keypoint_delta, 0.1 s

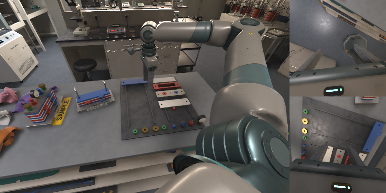R 17 416 565, -1 100 1, -27 -1 96, 73. L -502 197 -102, 1 100 0, 73 -1 69, 128. Base. Head -43 42. Camera 577, 0 68 74, 100 0 0

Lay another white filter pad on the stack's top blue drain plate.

R567522496501499497505501499 L500500500 B500500500 E501500
